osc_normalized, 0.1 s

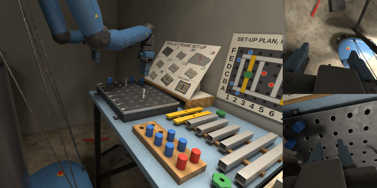R 541 -66 143, 1 0 -100, -5 -100 0, 36. L 433 464 132, 0 0 -100, 0 -100 0, 94. Base. Camera 35 -772 331, 54 77 -34, 83 -55 9

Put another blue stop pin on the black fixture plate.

[-0.088, -0.149, 0.001, 0.000, 0.000, 0.000, 0.24, 0.000, 0.000, 0.000, 0.000, 0.000, 0.000, -1.00, 0.000, 0.000, 0.000]
